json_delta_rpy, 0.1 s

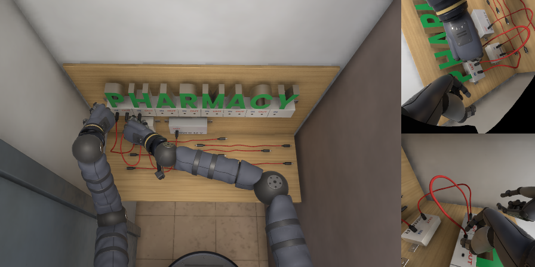R 638 241 299, 82 6 -57, 0 99 10, 8, tips 15 30 125, 16 62 126, 6 45 65, -10 41 58, -21 39 53. L 606 364 398, 46 69 -56, -69 68 27, 11, tips 15 -29 124, 15 -65 125, 6 -44 74, -10 -40 66, -21 -40 59. Base. Camera 190 21 1287, 39 1 -92, 2 -100 0

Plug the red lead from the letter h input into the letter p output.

{"right": {"grip": 0.06, "thumb": {"thumb_x": -0.1, "thumb_y": 3.7, "thumb_z": 0.0}, "index": {"index_x": 0.0, "index_y": -2.7, "index_z": -0.1}, "middle": {"middle_x": 0.0, "middle_y": -0.2, "middle_z": 3.5}, "ring": {"ring_x": 0.1, "ring_y": -0.2, "ring_z": 2.0}, "little": {"little_x": 0.1, "little_y": -0.2, "little_z": 1.8}}}
